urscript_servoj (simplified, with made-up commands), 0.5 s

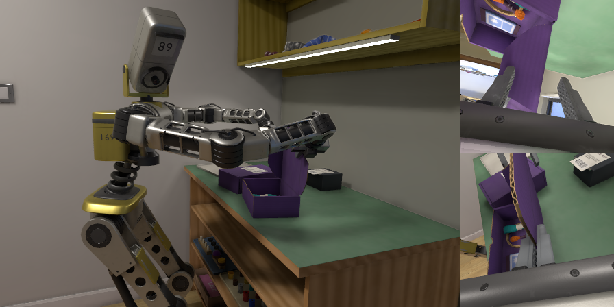R joints 79 24 -62 53 -58 82 -69, 572 -52 212, -10 84 -53, 99 10 -2, 2. L joints 89 58 -89 93 123 -51 -44, 532 164 183, 28 -72 -64, 92 38 -3, 62. Torso joints 360. Base. Camera 325 -1144 400, 1 99 -17, 100 0 2
right: servoj([1.3850, 0.4162, -1.0884, 0.9209, -1.0087, 1.4318, -1.2060])
right: rq_move(250)
left: servoj([1.5596, 1.0036, -1.5490, 1.6161, 2.1493, -0.8832, -0.7616])
left: rq_move(111)
set_torso([0.360])
set_base([0.000, 0.000, 0.0000])

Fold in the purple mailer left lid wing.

right: servoj([1.3802, 0.4173, -1.0936, 0.9222, -1.0090, 1.4228, -1.2050])
right: rq_move(255)
left: servoj([1.4341, 0.7840, -1.4053, 1.3176, 2.3624, -1.0901, -1.1562])
left: rq_move(187)
set_base([0.000, 0.000, -0.0002])
